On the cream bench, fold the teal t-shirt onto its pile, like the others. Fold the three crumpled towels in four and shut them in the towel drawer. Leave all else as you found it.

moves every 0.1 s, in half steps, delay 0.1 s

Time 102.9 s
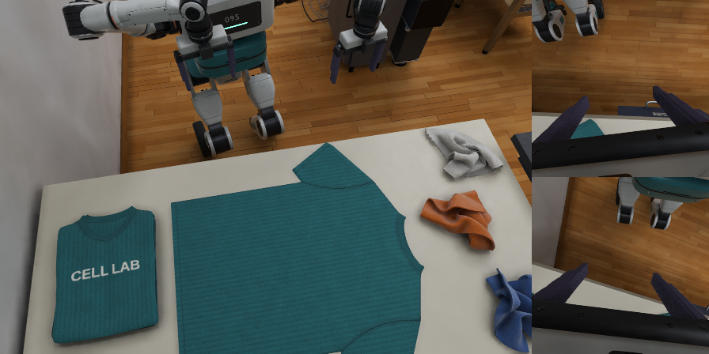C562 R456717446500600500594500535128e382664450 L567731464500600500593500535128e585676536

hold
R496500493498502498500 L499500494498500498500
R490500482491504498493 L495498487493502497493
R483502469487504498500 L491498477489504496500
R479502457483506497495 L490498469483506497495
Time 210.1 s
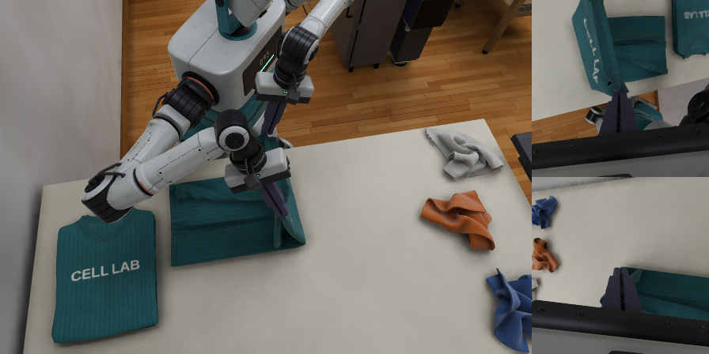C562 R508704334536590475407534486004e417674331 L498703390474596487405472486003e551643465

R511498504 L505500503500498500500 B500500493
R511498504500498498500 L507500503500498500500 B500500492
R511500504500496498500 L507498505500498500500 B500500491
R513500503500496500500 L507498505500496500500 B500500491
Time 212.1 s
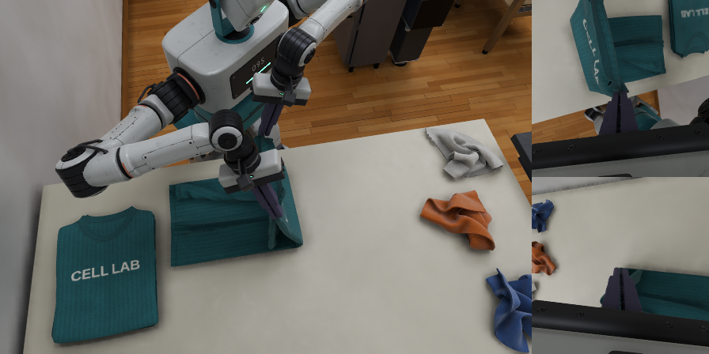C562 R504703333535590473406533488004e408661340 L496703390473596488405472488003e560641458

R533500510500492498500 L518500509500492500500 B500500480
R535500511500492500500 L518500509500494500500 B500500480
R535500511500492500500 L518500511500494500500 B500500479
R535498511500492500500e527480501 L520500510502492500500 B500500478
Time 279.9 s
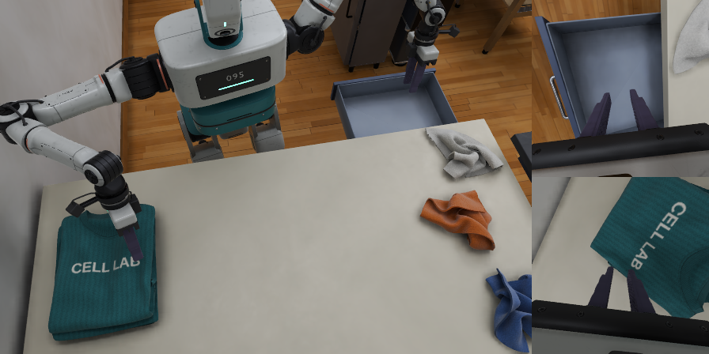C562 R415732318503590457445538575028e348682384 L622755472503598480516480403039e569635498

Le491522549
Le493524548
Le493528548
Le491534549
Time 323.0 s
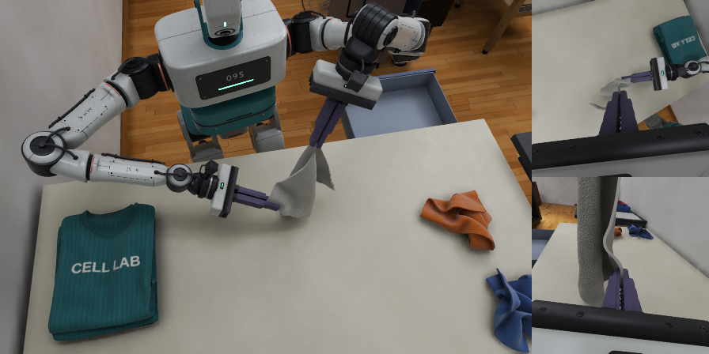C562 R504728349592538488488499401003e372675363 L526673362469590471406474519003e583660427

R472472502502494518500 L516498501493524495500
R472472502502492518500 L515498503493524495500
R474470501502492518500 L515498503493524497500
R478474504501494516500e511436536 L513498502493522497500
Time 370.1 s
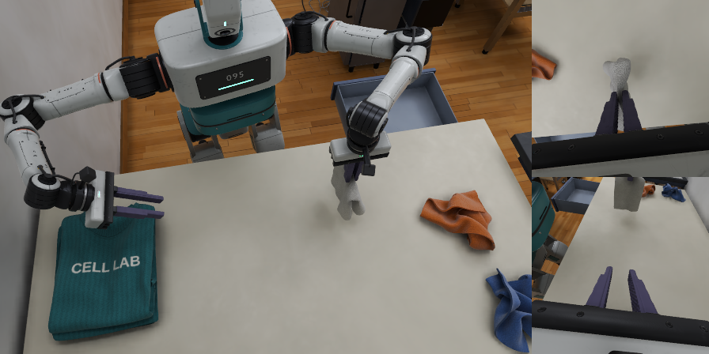C562 R431721345575564513517500401032e340693398 L554722366505600501402506483010e588669428

hold
hold
hold
hold
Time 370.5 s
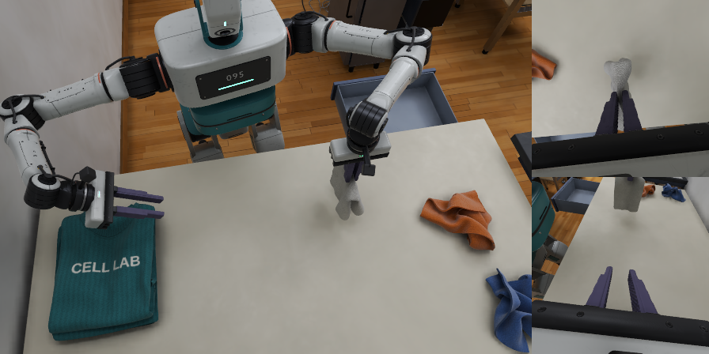C562 R431721345575564513517500401032e340693398 L554722366505600501402506483010e588669428

hold
hold
hold
hold
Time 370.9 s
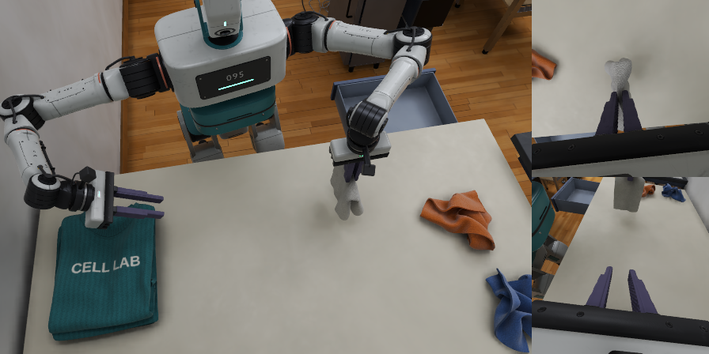C562 R431721345575564513517500401032e340693398 L554722366505600501402506483010e588669428

hold
hold
hold
hold
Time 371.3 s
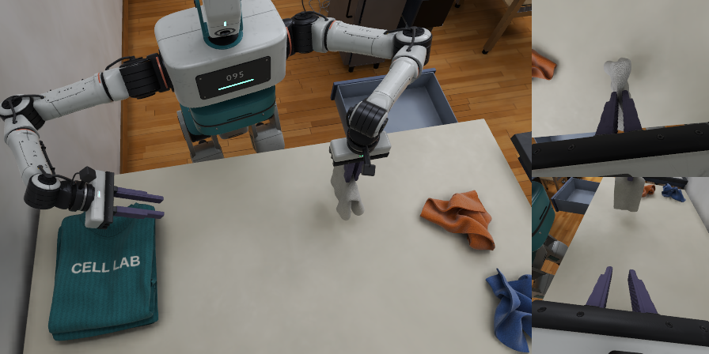C562 R431721345575564513517500401032e340693398 L554722366505600501402506483010e588669428

hold
hold
hold
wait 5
B500500503
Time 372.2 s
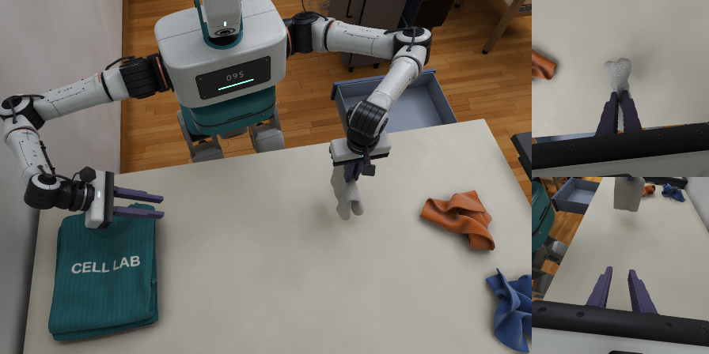C562 R431721345575564513517500401032e340693398 L554722366505600501402506483010e588669428

B500500514
B500500529
R502500500 L502500502 B500500543
B500500555
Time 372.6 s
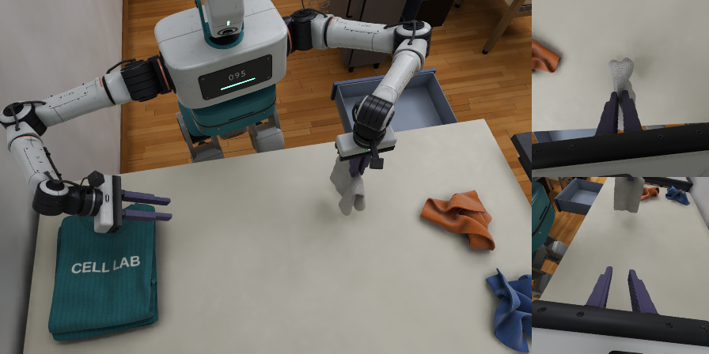C562 R440721342574564519525500403032e346693388 L561722373505600502403506476010e590669438

R502500500 L500500502500498502500 B500500563
L500500502 B500500568
B500500569
B500500567
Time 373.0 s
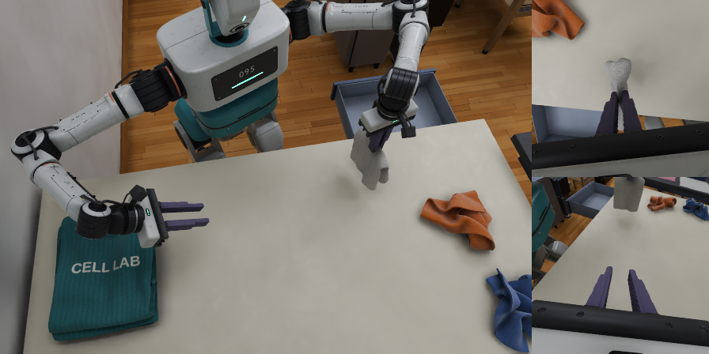C562 R465721340569564534544500410032e363692365 L577722395504600503410505456010e592669465

L500500500 B500500562
B500500553
B500500541
R498500500 B500500527
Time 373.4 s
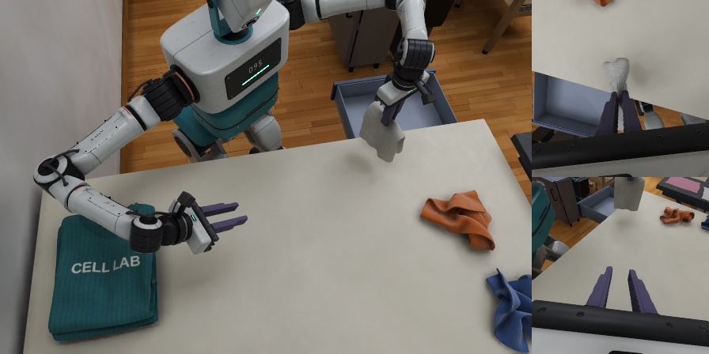C562 R485721341562564545558500419032e380692350 L586722415503600503419505442010e589669486

L498500498 B500500513
R498500498 L497500496
R498500498
hold
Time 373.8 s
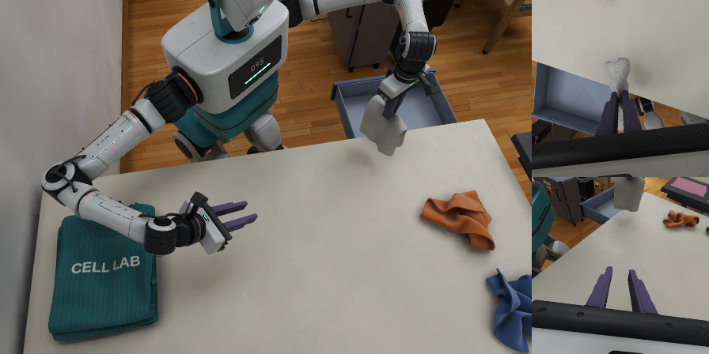C562 R487721342561564546560500420032e382693348 L587722417503600504420505440010e589669488

hold
hold
hold
hold
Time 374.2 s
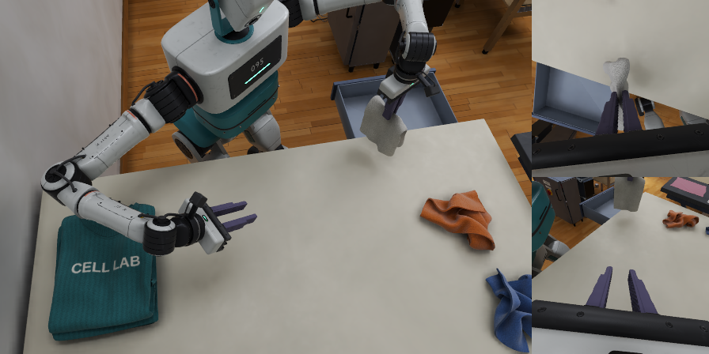C562 R487721342561564546560500420032e382693348 L587722417503600504420505440010e589669488

hold
L513500512502502498500
L528500527503506495500
L543500542503510493500
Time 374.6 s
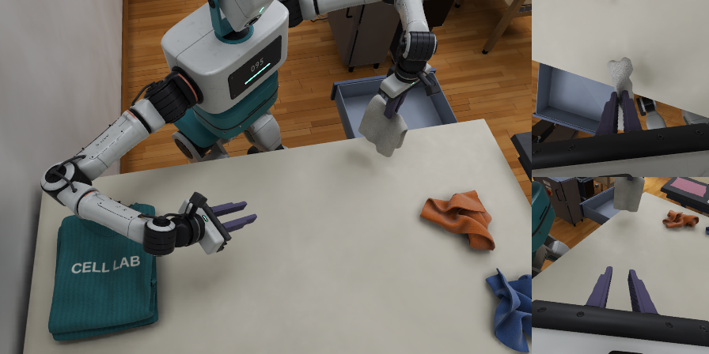C562 R487721342561564546560500420032e382693348 L591722421506600505418508443010e589670490

L553500552504514491500
L561500559506516489500
L566500562505516487500
L568500564505516487500
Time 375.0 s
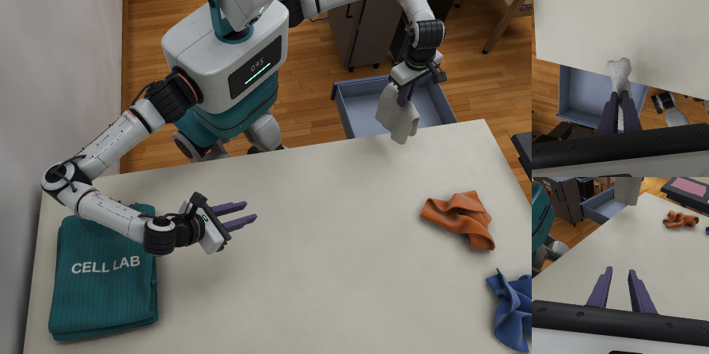C562 R487721342561564546560500420032e382693348 L605722434515599507413516453009e589672501

L568500566505518487500
L566502564507518486500
L566504566507516484500e490508553
L571506569507516482500e487510558
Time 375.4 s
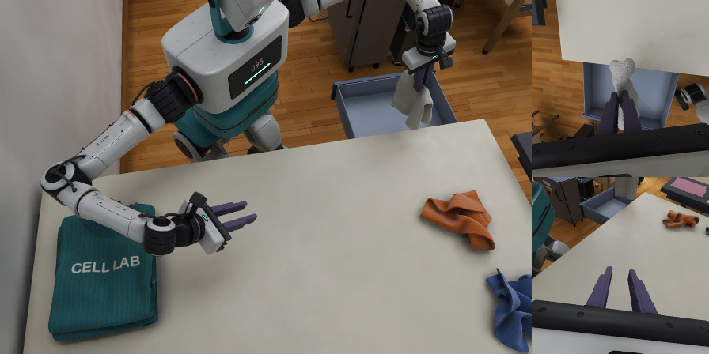C562 R487721342561564546560500420032e382693348 L618723447524597508410526464009e588674513

L574510573506518480500
L572518571508518478500
L569522568508516478500
L561526557506514480500
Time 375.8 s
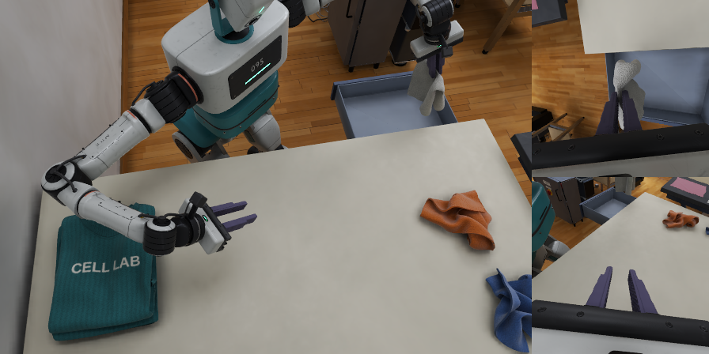C562 R487721342561564546560500420032e382693348 L634726463540591509411541478009e585680527

L548532545506514480500
L537546533505510483500
L530560527503504487500
L522572520502500489500
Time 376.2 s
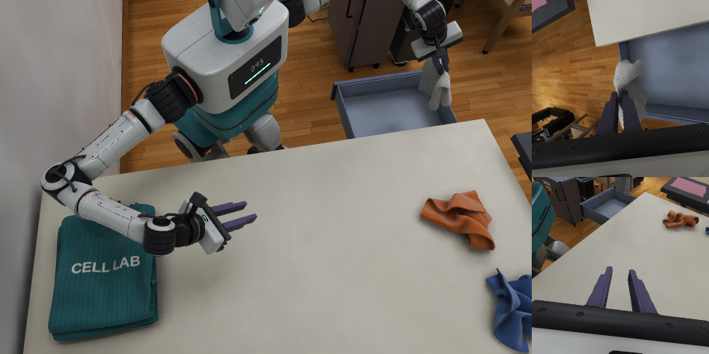C562 R487721342561564546560500420032e382693348 L644739472552585509416552485009e581686535

L517578513502500489500
L510568508502500491500
L505550503501500494500
L500528502499500496500
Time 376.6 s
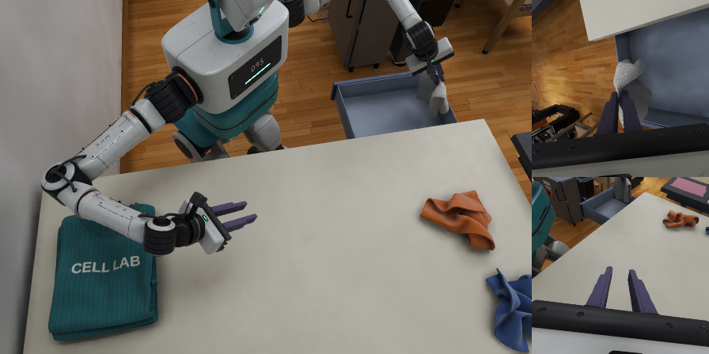C562 R487721342561564546560500420032e382693348 L646751473556582510419557486009e581689536

hold
hold
hold
hold
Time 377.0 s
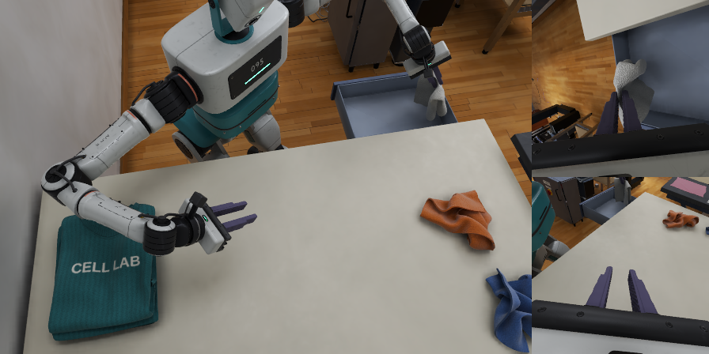C562 R487721342561564546560500420032e382693348 L646752473556582510419557486009e581690536

hold
L502500500500502498500
hold
L500500500
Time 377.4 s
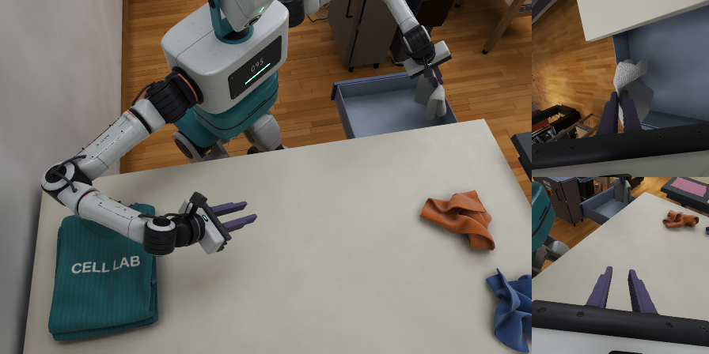C562 R487721342561564546560500420032e382693348 L646752473557582509419558486009e581690537

hold
hold
hold
hold
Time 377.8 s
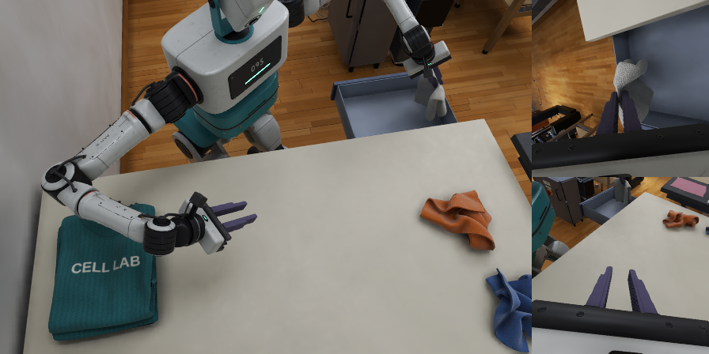C562 R487721342561564546560500420032e382693348 L646752473557582509419557486009e581690537

hold
hold
hold
L502508502
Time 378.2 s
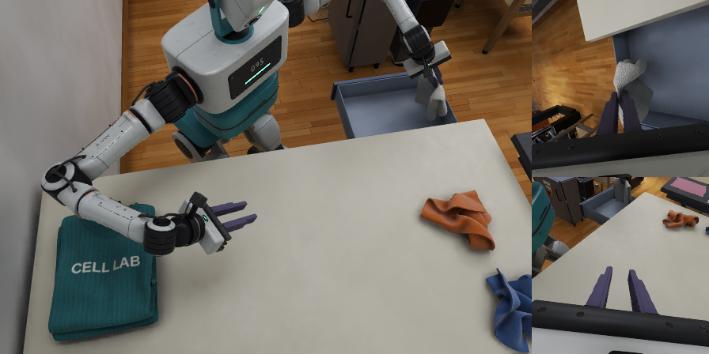C562 R487721342561564546560500420032e382693348 L646753473557582509419558486009e581690537

L504516501
L504524501502500498500e501496496
L504530501
L504532499
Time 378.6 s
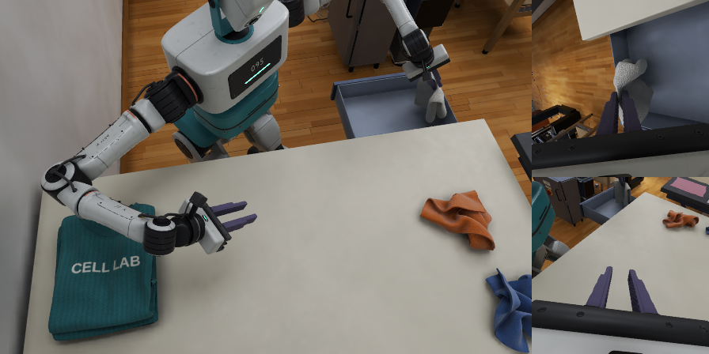C562 R487721342561564546560500420032e382693348 L647757473557581510420558486009e581689536

L500534500500500498500
L494530499499500496500
L485528497501500494500
L477528497
